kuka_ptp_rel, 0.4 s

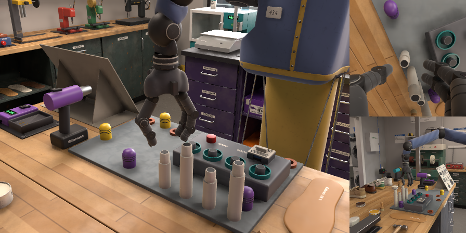R joints 109 15 -118 85 -69 21 4, 852 -18 1043, -1 1 -100, -91 42 2, 60, tips 0 -42 177, 15 41 178, -15 41 178. Torso joints 756. Base. Camera 1459 472 1428, -73 -56 -39, -61 79 0

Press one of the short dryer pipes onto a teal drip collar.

PTP_REL {A1 -0.67, A2 -0.24, A3 -0.53, A4 -1.10, A5 0.50, A6 -0.16, A7 -0.72}
GRIP(60.7)
